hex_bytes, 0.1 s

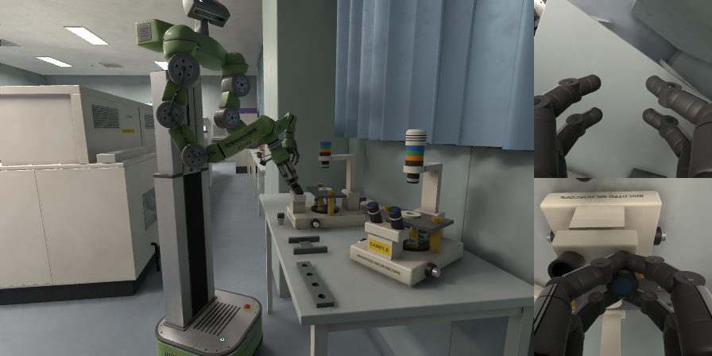R 103 215 1178, 43 90 5, -11 0 99, 0, tips 20 -4 144, 18 9 145, -18 6 145, -18 -8 146. L 132 203 1679, 0 100 0, 79 0 62, 42, tips 19 29 146, 18 -29 146, -18 -29 146, -18 29 147. Base. Camera 1195, 0 17 99, 100 2 0

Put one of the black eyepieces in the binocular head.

8018027F9800800800FFF80176682D8008AD8408008B383A80074D840800800800800800800AB3800800800800800800800800800800800800800800800
